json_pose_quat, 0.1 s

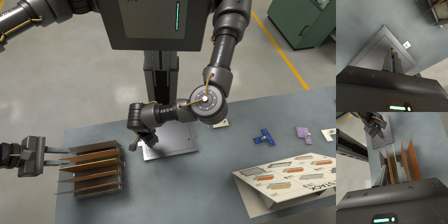R 535 -287 1103, -23 58 -78, 97 21 -13, 26. L 396 -39 892, 0 0 -100, -68 -73 0, 5. Base. Camera 711 63 1717, -51 -1 -86, -3 100 0
{"right": {"position": [0.535, -0.287, 1.103], "rotation": [0.293, -0.607, -0.722, -0.157], "gripper": 0.026}, "left": {"position": [0.396, -0.039, 0.892], "rotation": [0.002, -0.931, 0.365, -0.001], "gripper": 0.005}, "base": [0.000, 0.000, 0.000]}

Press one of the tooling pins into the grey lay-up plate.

{"right": {"position": [0.536, -0.287, 1.103]}, "left": {"position": [0.396, -0.039, 0.876], "gripper": 0.000}}
